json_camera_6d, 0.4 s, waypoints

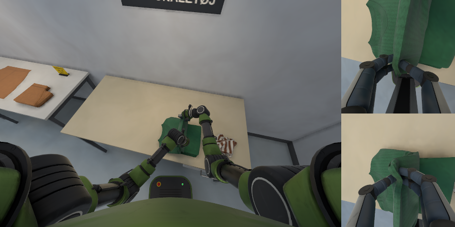R 105 43 995, -19 30 93, 96 26 11, 1, tips 0 -9 142, 12 9 144, -12 10 145. L 56 215 885, -19 30 93, 96 26 11, 2, tips 0 10 142, 12 -10 145, -12 -10 145. Base. Head 0 57. Camera 1831, 0 -54 -84
{"right": {"position": [0.105, 0.043, 0.995], "rotation": [0.209, -0.916, 0.342, 0.959, 0.261, 0.114], "gripper": 0.001, "thumb": [0.000, -0.009, 0.142], "index": [0.012, 0.009, 0.144], "middle": [-0.012, 0.010, 0.145]}, "left": {"position": [0.056, 0.215, 0.885], "rotation": [0.209, -0.917, 0.340, 0.960, 0.259, 0.107], "gripper": 0.002, "thumb": [0.000, 0.010, 0.142], "index": [0.012, -0.010, 0.145], "middle": [-0.012, -0.010, 0.145]}, "base": [0.000, 0.000, 0.000], "head": [0.001, 1.002]}

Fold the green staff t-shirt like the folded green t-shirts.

{"right": {"position": [0.019, -0.009, 0.950], "rotation": [0.203, -0.957, 0.206, 0.975, 0.217, 0.049], "gripper": 0.000, "thumb": [0.000, 0.014, 0.129], "index": [0.012, -0.009, 0.136], "middle": [-0.012, -0.009, 0.136]}, "left": {"position": [-0.030, 0.163, 0.841], "rotation": [0.204, -0.957, 0.207, 0.975, 0.217, 0.042], "gripper": 0.000, "thumb": [0.000, -0.013, 0.129], "index": [0.012, 0.009, 0.136], "middle": [-0.012, 0.009, 0.136]}, "base": [0.000, 0.000, 0.000], "head": [-0.001, 1.003]}
